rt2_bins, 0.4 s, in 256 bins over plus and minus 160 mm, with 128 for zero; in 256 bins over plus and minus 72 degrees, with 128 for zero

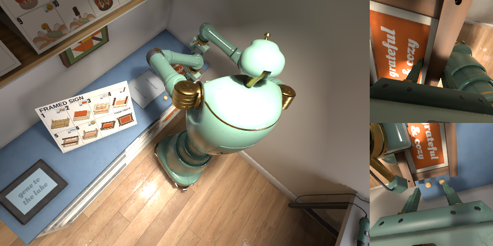R 537 29 913, -1 0 -100, 76 65 0, 57. L 405 72 801, 0 -1 -100, -76 -65 1, 45. Base. Camera -348 482 1986, 34 -27 -90, -11 -96 24

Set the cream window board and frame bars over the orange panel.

0 128 128 128 128 128 128 124 128 128 138 128 128 128 150 128 128 128
